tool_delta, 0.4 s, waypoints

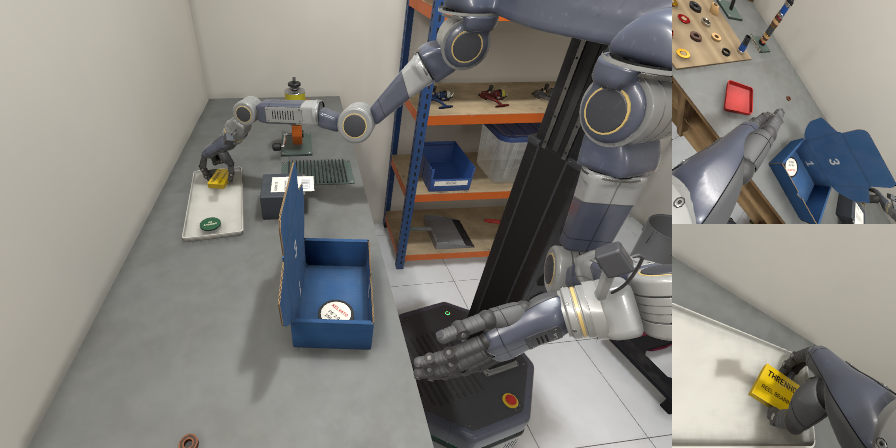R -349 591 992, 0 100 0, -99 0 11, 46, tips 15 16 124, 23 77 125, 7 77 125, -9 40 58, -21 39 53. L 161 400 348, -60 25 76, 60 -48 63, 29, tips 55 -104 74, 27 -143 97, 4 -153 102, -18 -144 97, -40 -123 85. Base. Camera 616, 1 61 79, 100 -1 0

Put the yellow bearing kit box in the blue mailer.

R515456446500500500485t501513498i499493499m500493498r499501499l500501499 L500500500500500500499t500500500i500500500m500500500r500500500 B500500500
